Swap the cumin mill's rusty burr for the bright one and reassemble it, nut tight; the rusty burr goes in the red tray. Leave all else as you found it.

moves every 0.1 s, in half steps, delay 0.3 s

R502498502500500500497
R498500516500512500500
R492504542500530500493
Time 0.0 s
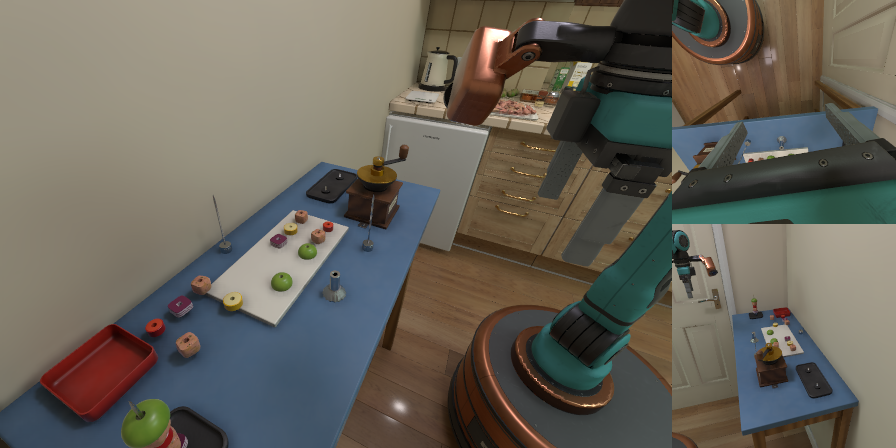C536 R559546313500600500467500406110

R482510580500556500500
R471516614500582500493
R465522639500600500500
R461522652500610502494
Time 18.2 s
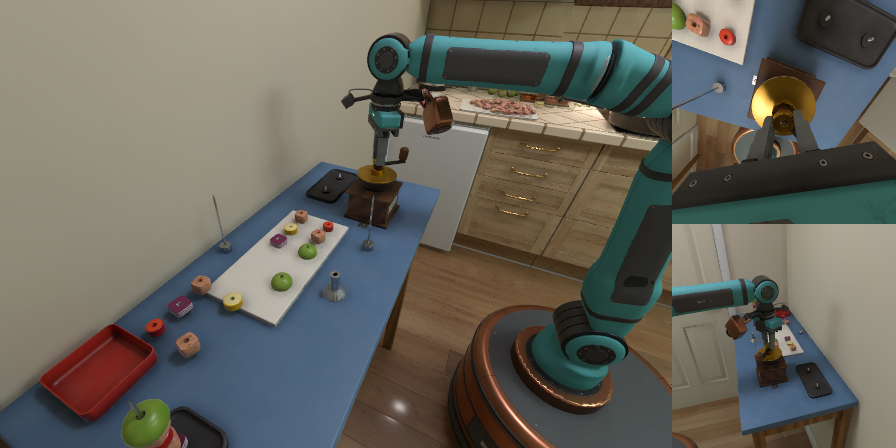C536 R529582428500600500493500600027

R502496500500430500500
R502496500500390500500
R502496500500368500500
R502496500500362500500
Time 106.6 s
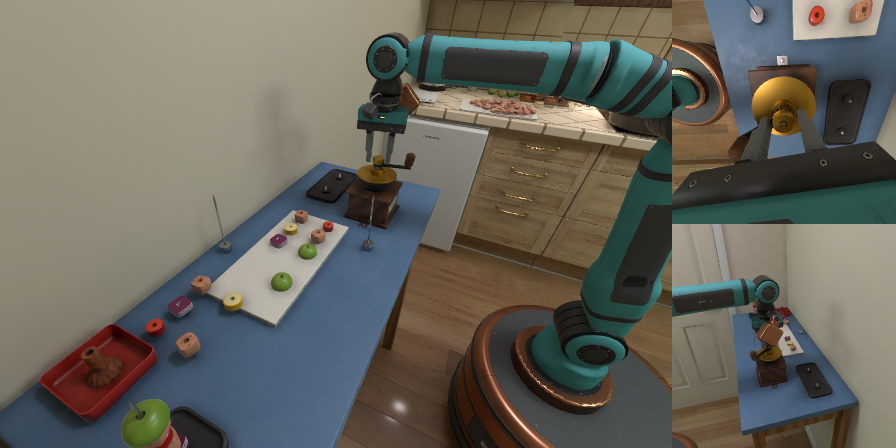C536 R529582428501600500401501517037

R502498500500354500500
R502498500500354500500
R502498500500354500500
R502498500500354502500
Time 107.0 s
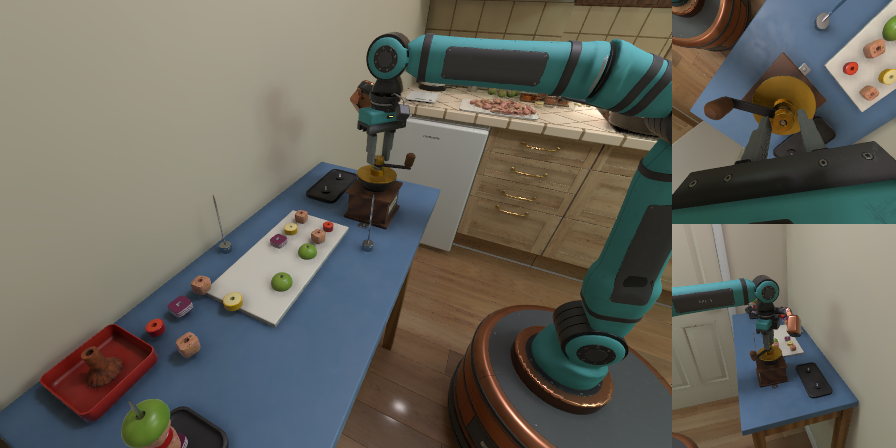C536 R529581428500600500421500439037

R502498500498354502500
R504498499498354500500
R502498500498354500500
R502498500500354500500
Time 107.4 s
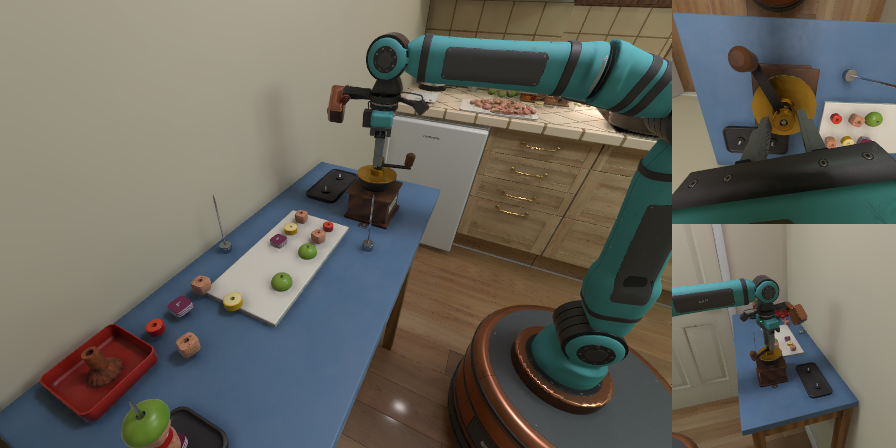C536 R529582428500600500492500400037

R502496500500354500500
R502496498500354500500
R502498498500354500500
R502498500498354500500
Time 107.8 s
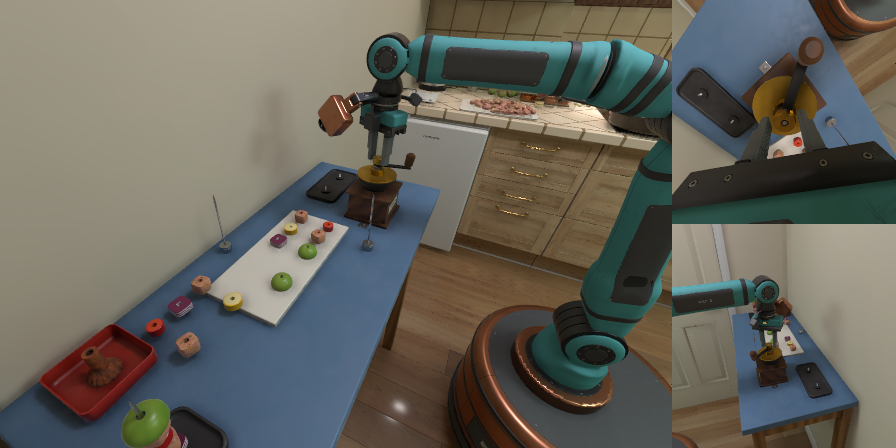C536 R529582428500600500568500427037

R502498500498354500500
R502498500500362498463
R502498500500400500500
hold
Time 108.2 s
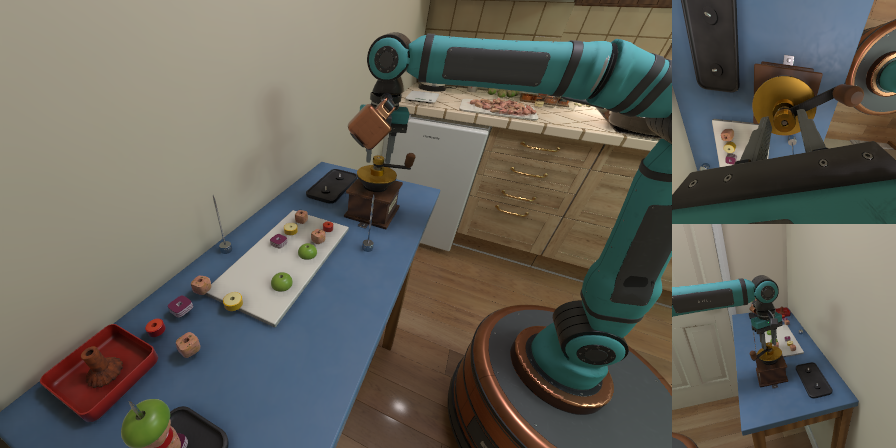C536 R529581428500600500600500501037

R500498500500480500500
R502498500500502500500
R502498500500546500500
R502498498500592500500
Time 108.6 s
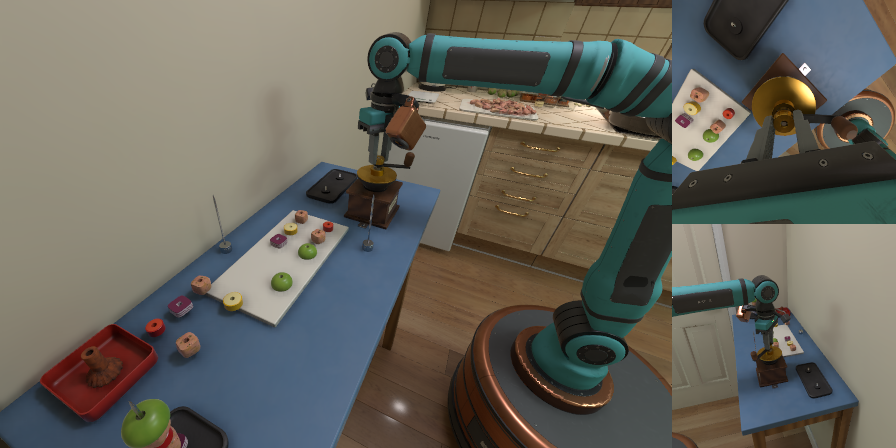C536 R529581428500600500585500552027

R500498498500626500500
R500498498500640500500
R500498498500644500500
R500498498500646500500
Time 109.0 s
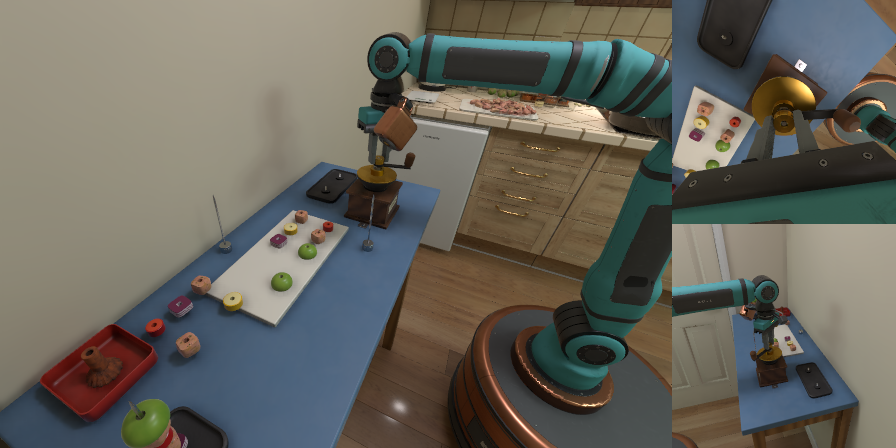C536 R529581428500600500597500526027

R500498498500648500500
R500498500500648500500
R500498500500646500500
R500498500500646500500
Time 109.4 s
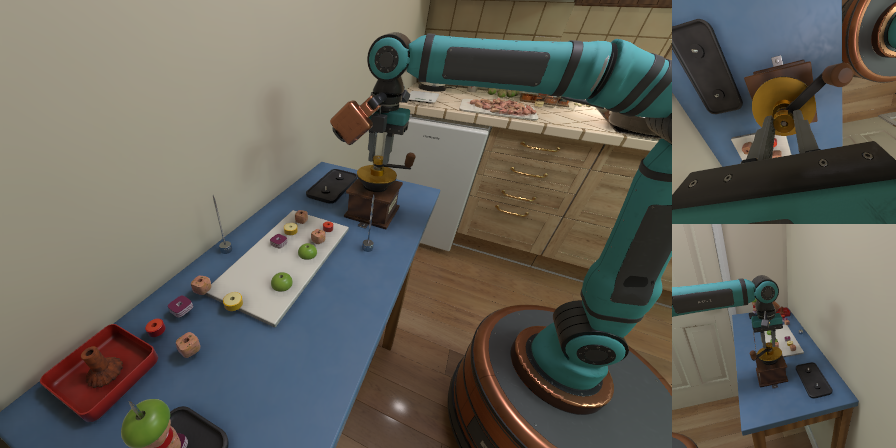C536 R529582428500600500585500448027

R500498500500646500500
R500498500500648500500
R500498500500646500500
R500498500500646500500
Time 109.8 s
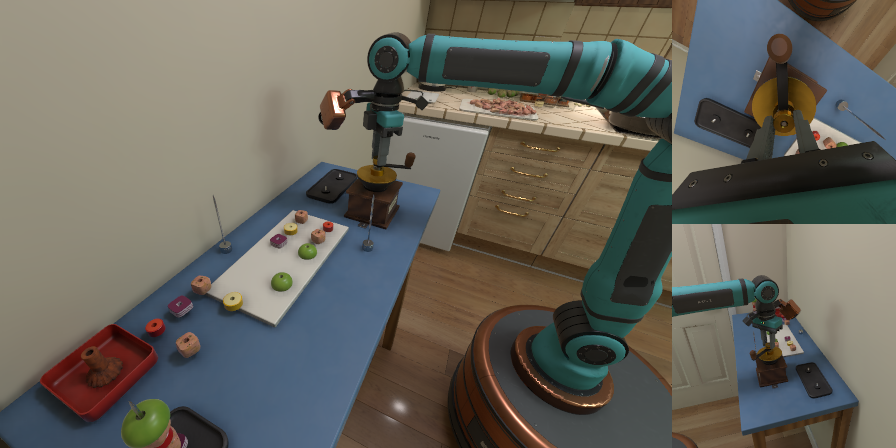C536 R529582428500600500519500402027

R500498500502646500500
R500498500502648500500
R500498500502648500500
R500498500502646500500
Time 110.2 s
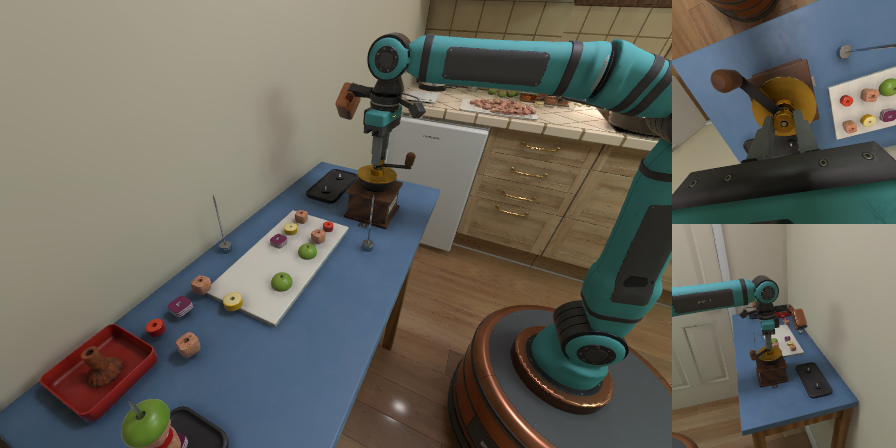C536 R529582428500600499440500420027

R500498500502646500500
R500498500500646500500
R500498500500646500500
R500498502500646500500
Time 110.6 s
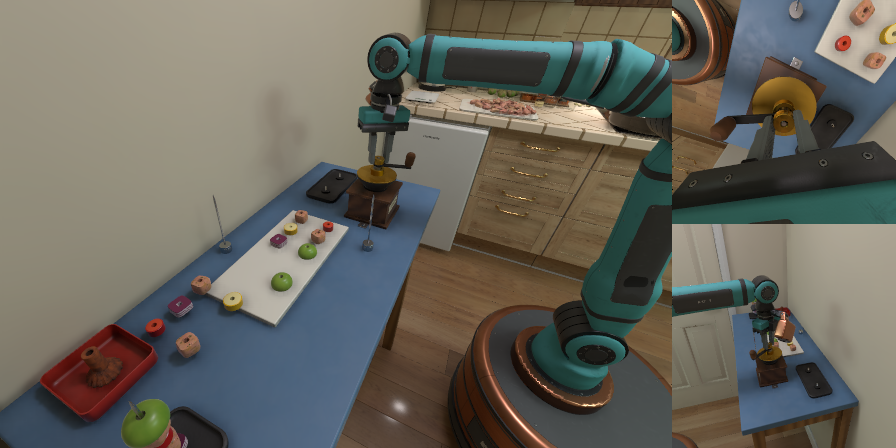C536 R529582428500600500400500490027

R500498502500646500500
R500498500500648500500
R500498500500648500500
R502498500500640500500
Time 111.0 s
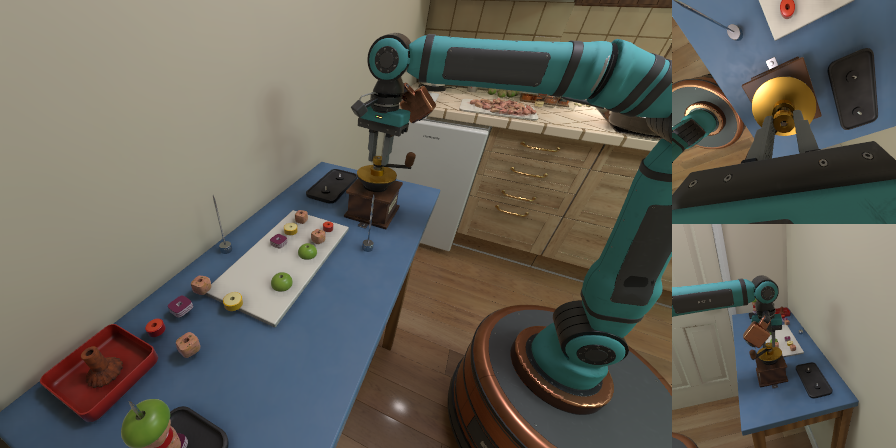C536 R529582428500600500425500567027

R502498500500600500500
R502498500500556500500
hold
hold
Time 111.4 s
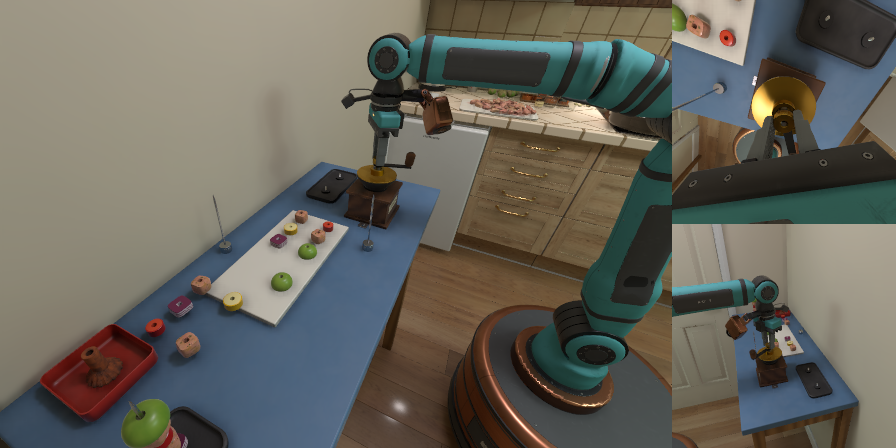C536 R529582428500600500497500600027

hold
hold
R502498500500500500510
hold
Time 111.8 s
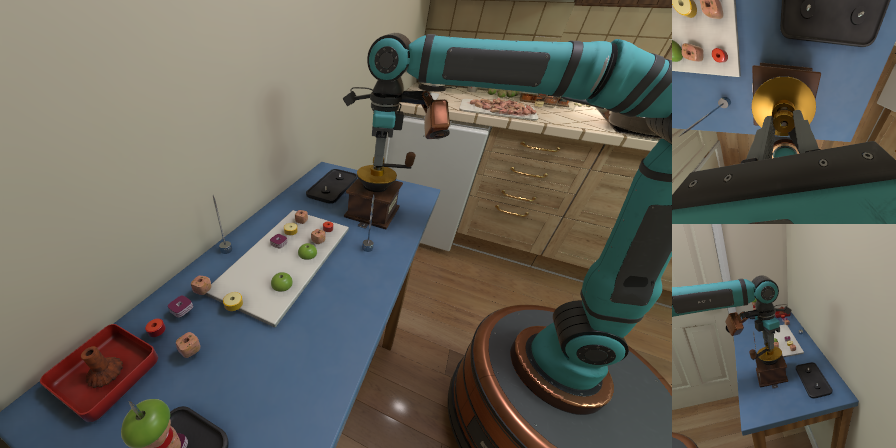C536 R529582428500600500513500599027

hold
hold
R502496500500474500500
R502498500500430500500
R502498500500390500500
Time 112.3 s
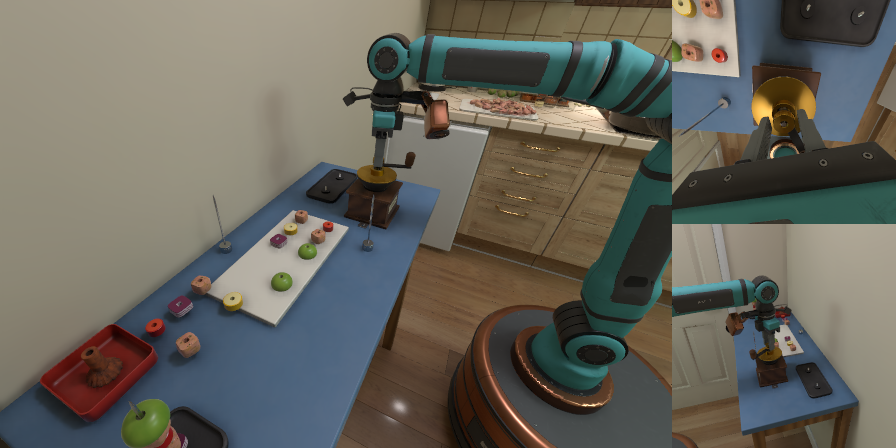C536 R529582428500600500513500599037

R502498500500366500500
R502498498500358500500
R502498498500354500500
R502498498500354500500
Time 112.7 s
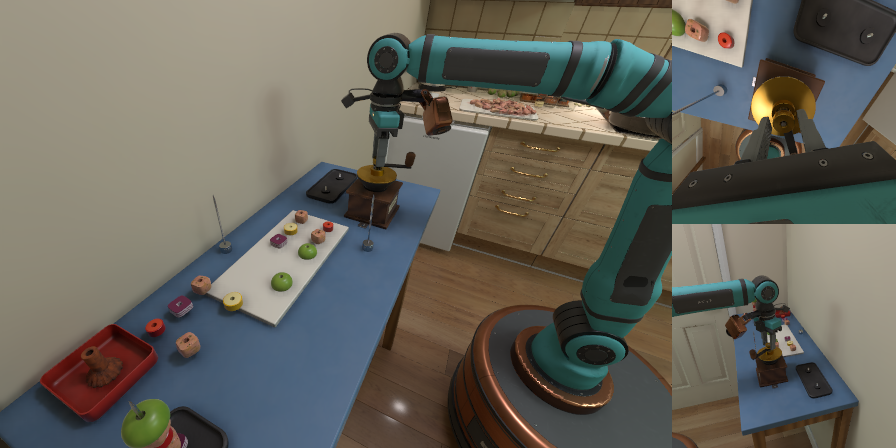C536 R529582428500600500483500599037

R502496500500354500500
R502496500500354500500
R502498500500354502500
R502498500500354502500
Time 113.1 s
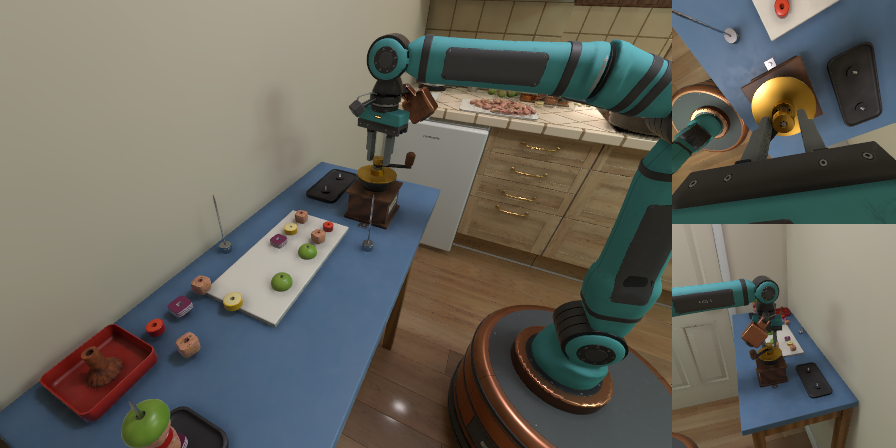C536 R529582428500600499417500555037

R502498500500354502500
R502496500500354502500
R502498500500354502500
R502498500500354500500
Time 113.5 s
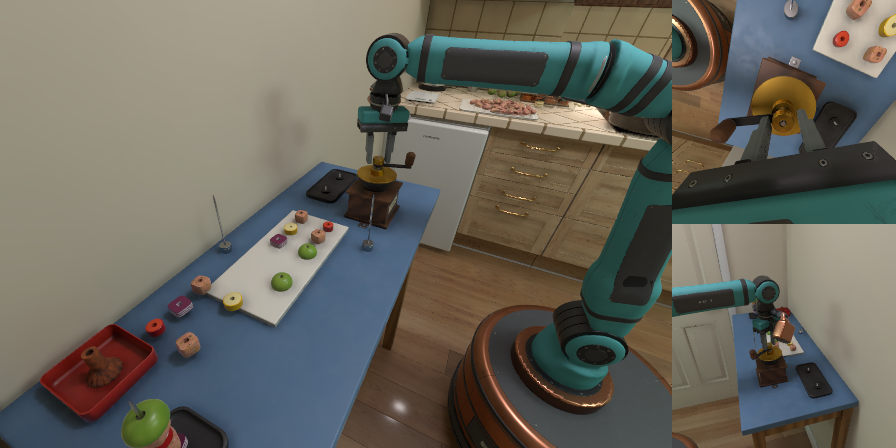C536 R529582428500600500403500476037

R502498500500354500500
R502498500500354500500
R502498500498354500500
R502498500498354500500
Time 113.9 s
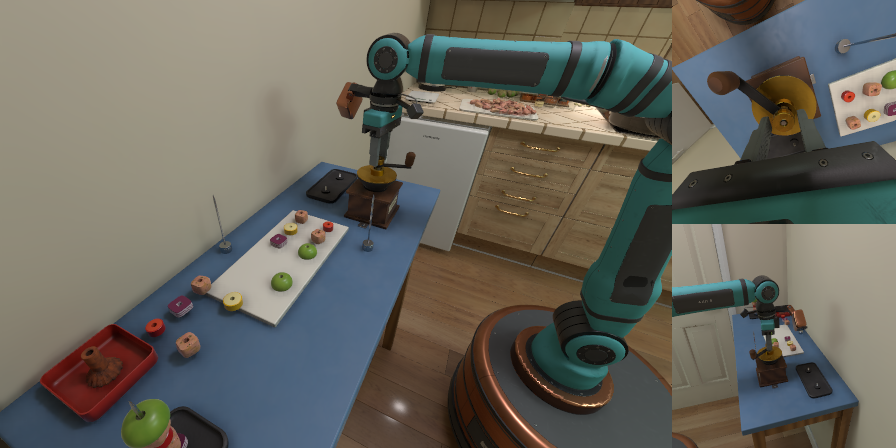C536 R529582428500600500453500412037

R502498500498354500500
R502498500498354500500
R502496498500354500500
R502496498500354500500
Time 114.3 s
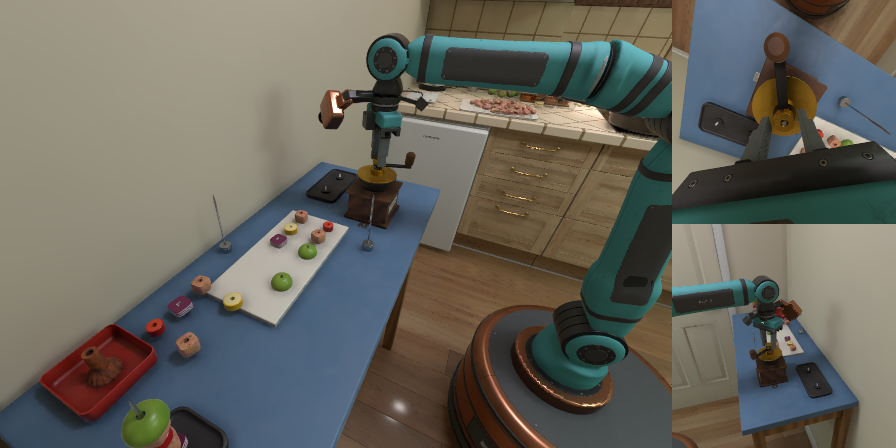C536 R529582428500600500533500406037

R502496498500354500500
R502498500498354500500
R502498500498354500500
R502498500498380500463
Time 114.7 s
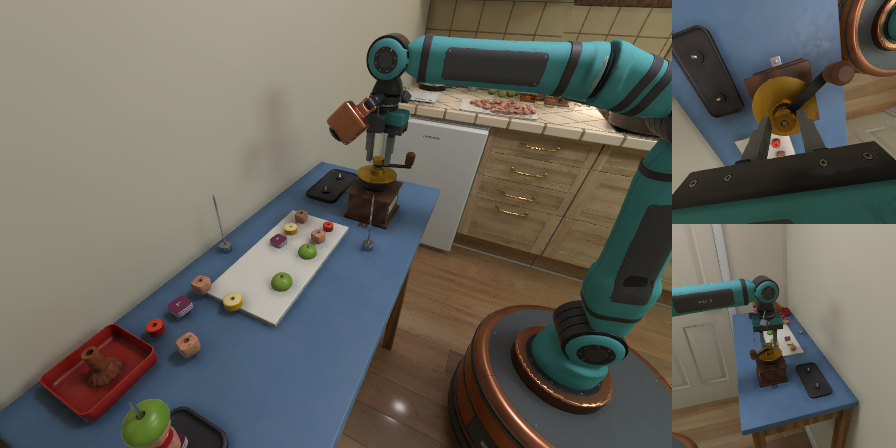C536 R529582428500600500592500461037

R502498500500424500500
hold
hold
R502498500500522500500
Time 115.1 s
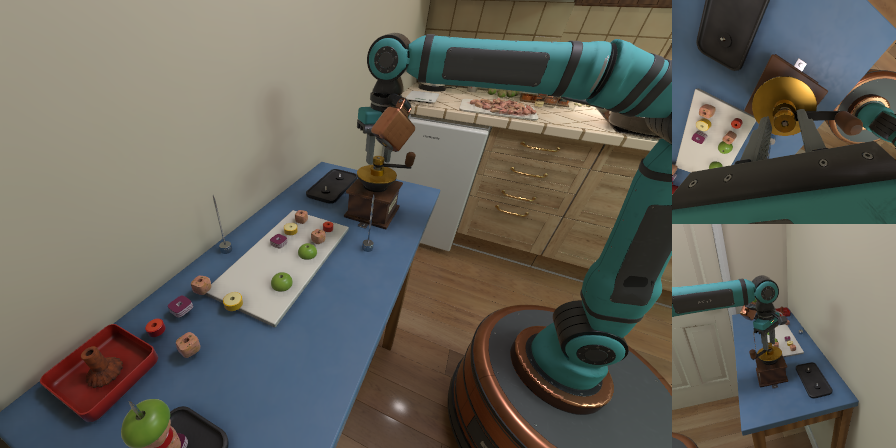C536 R529582428500600500592501539031

R502498500500568500500
R502498498500612500500
R502498498500636500500
R500498498500644500500
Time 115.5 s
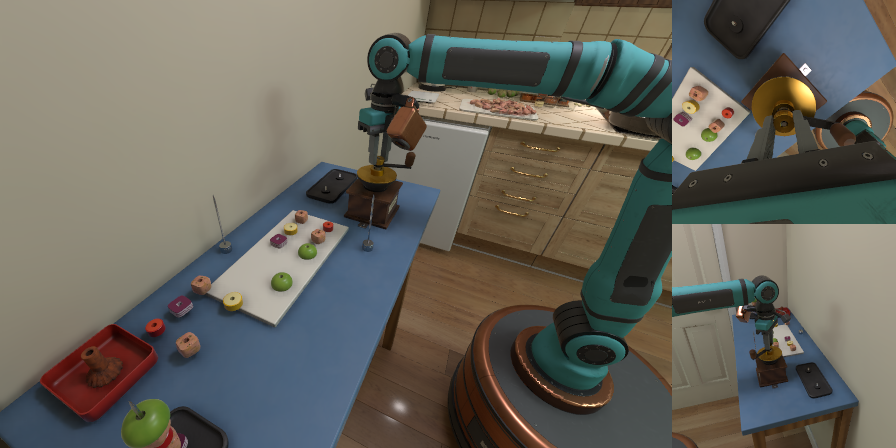C536 R529582428500600500586500551026

R500498498500646500500
R500498498500646500500
R500498498500646500500
R500498498500646500500
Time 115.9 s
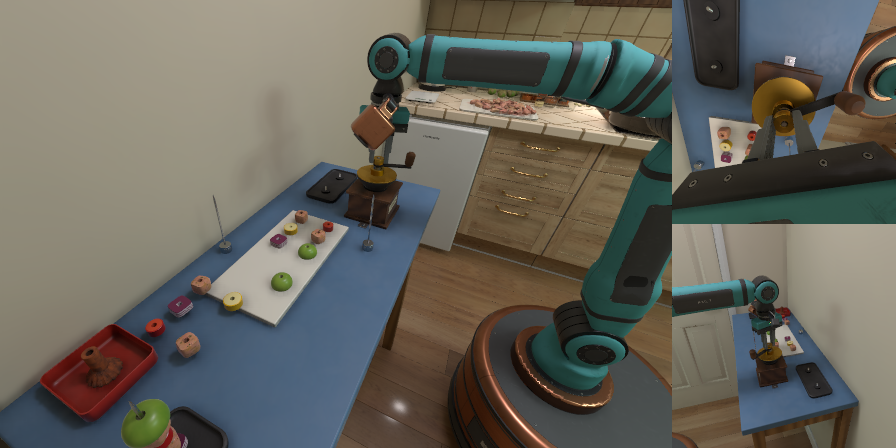C536 R529582428500600500599500486025

R500498498500646500500
R500498498500646500500
R498498498500646500500
R498498500500646500500
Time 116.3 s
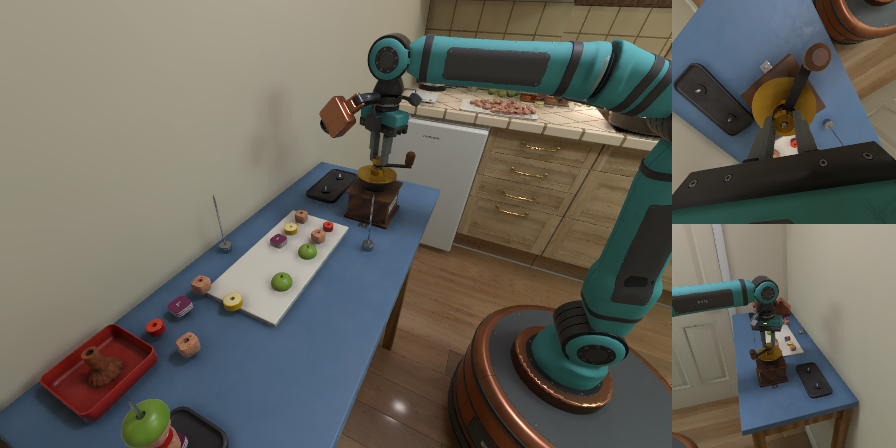C536 R529582428500600500556500417025

R498498500500646500500
R498498500500646500500
R498498500500646500500
R498498500500646500500
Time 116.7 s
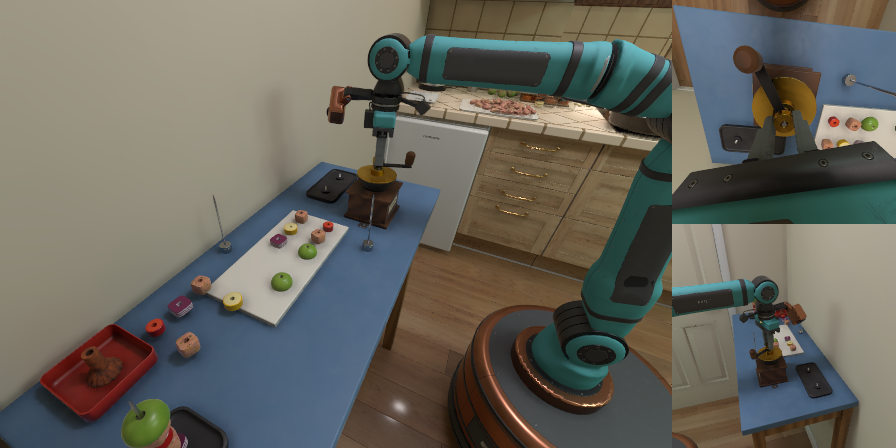C536 R529582428500600500477500403025

R498498500500646500500
R500498500500646500500
R500498502500646500500
R500498502500646500500
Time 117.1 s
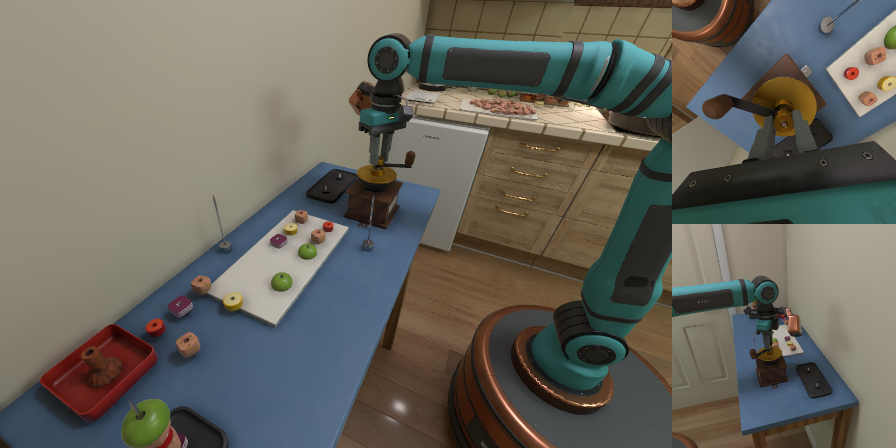C536 R529582427500600500413500451025

R500498502500646500500
R500498502500646498500
R500498502500646498500
R502498502500646498500
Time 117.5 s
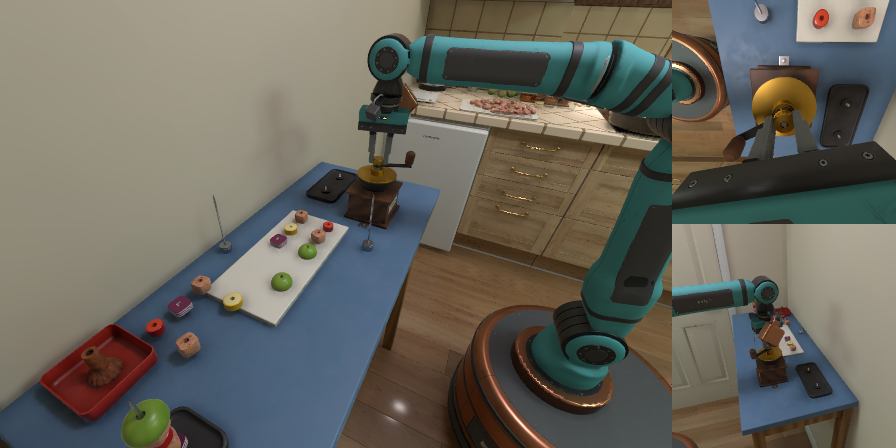C536 R529582427500600500405500531025

R502498500500646500500
R502498500500622500500
R502498500500578500500
hold
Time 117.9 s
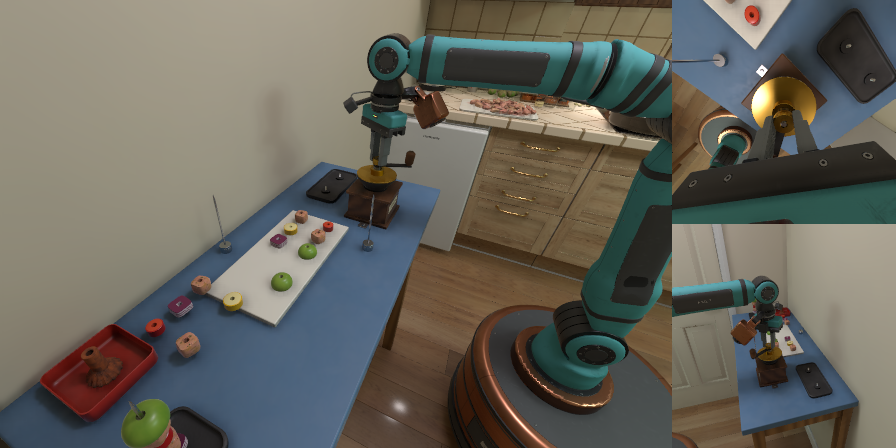C536 R529582428500600500450500586025

hold
hold
hold
R502498500500500500512
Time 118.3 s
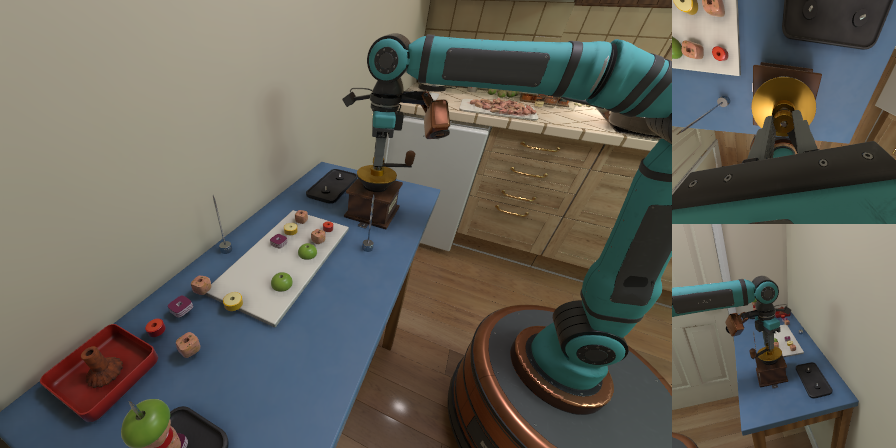C536 R529582428500600500511500599025

hold
hold
hold
R502498500500492500500
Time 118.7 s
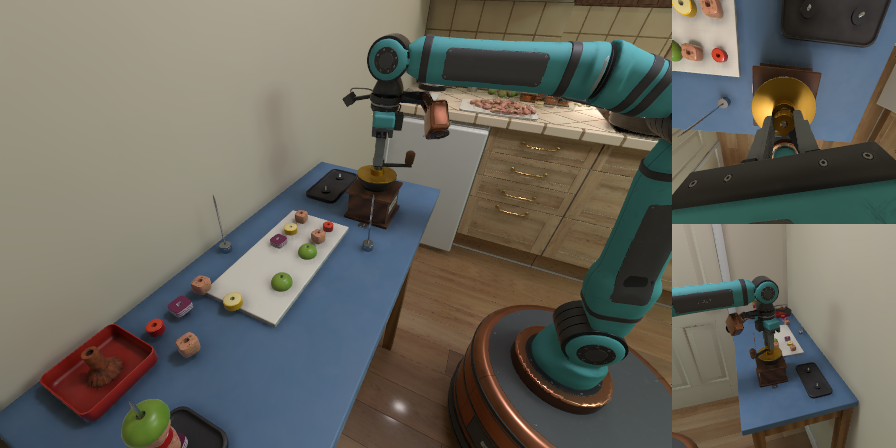C536 R529582428500600500512500599037

R502498500500454500500
R502498500500410500500
R502496500500376500500
R502496500500360500500
R502498498500356500500
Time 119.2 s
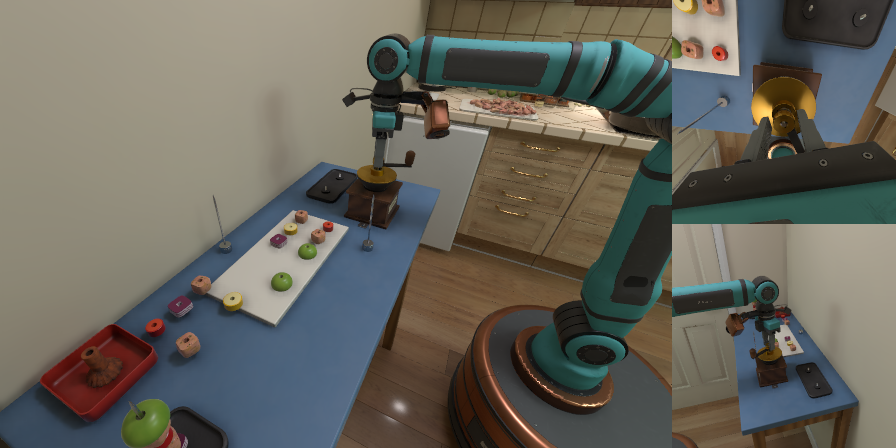C536 R529582428500600500506500600037

R502498498500354500500
R502498498500354500500
R502498500500354500500
R502498500500354502500
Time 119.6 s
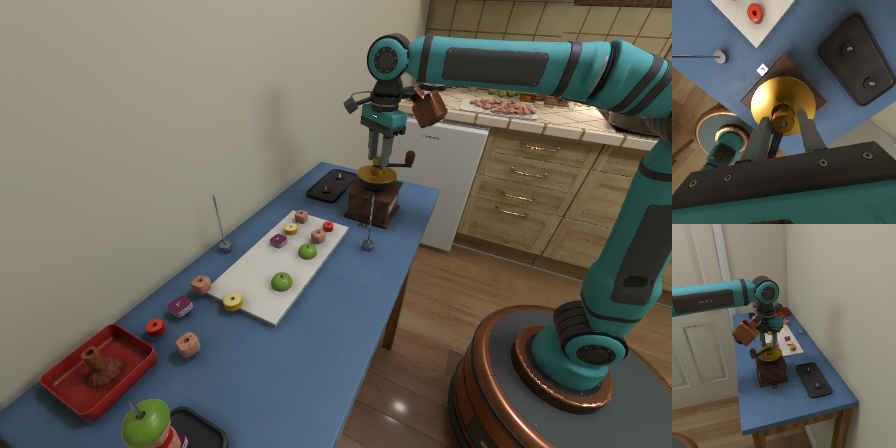C536 R529582428500600500438500578037

R502498500500354502500
R502496500500354502500
R502496500500354502500
R502498500500354500500
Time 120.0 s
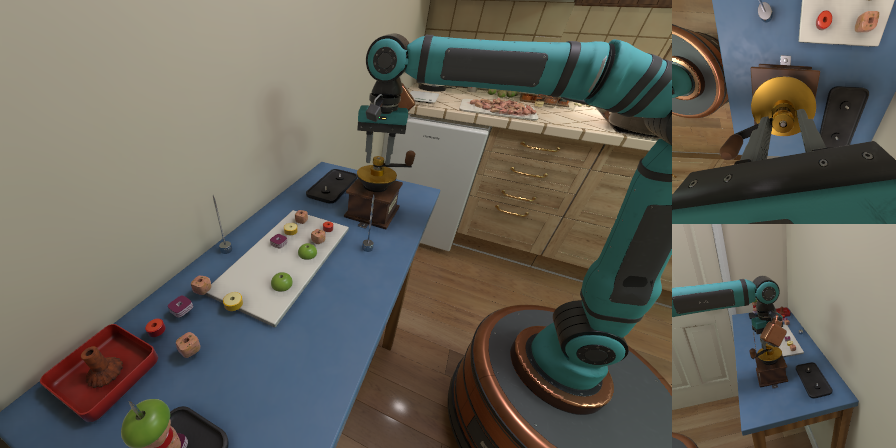C536 R529582428500600499400501507037

R502498500500354500500
R502498500500354500500
R502498500500354502500
R502498500498354502500
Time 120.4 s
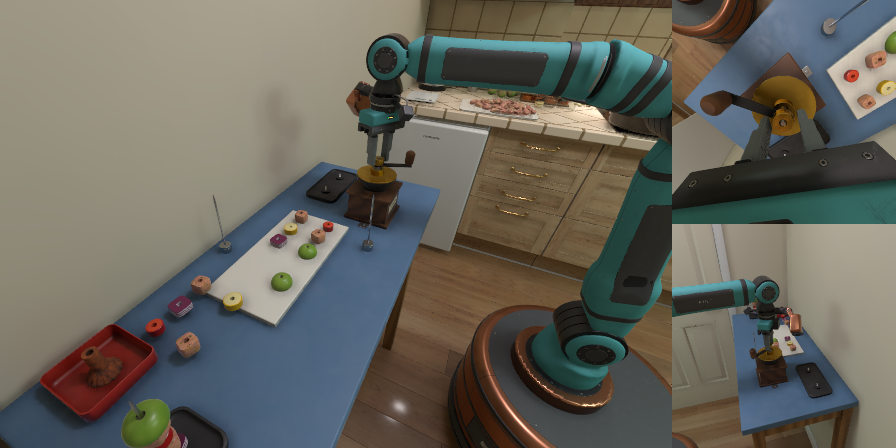C536 R529582428500600500428500431037

R504498499498354500500
R502498500498354500500
R502498500500354500500
R502496500500354500500
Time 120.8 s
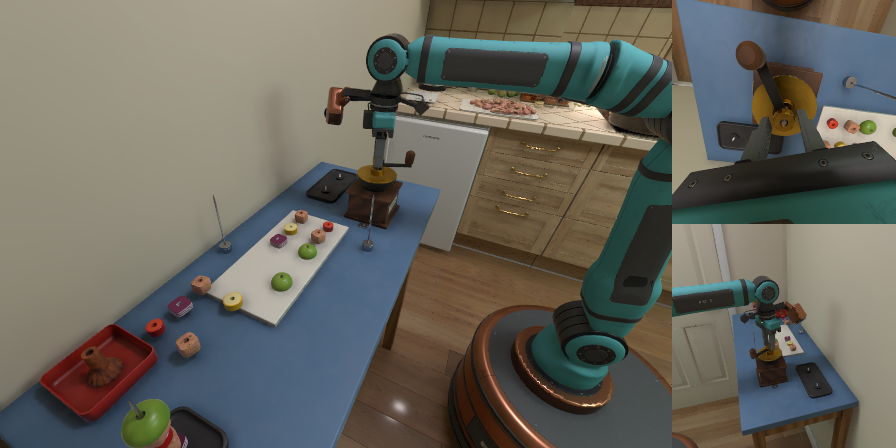C536 R529582428500600500502500400037

R502496498500354500500
R502496498498354500500
R502498500498354500500
R502498500498354500500
